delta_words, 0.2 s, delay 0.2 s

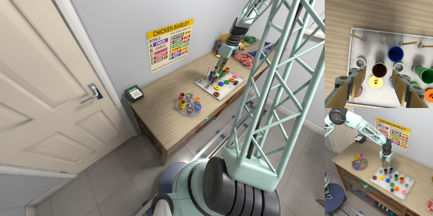R 479 592 802, -1 100 -1, 79 2 61, 64. Base. Camera 735, 0 81 58, 100 0 0

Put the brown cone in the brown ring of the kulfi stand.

R right 2 down 3 away 2 tipright 1 B500500500
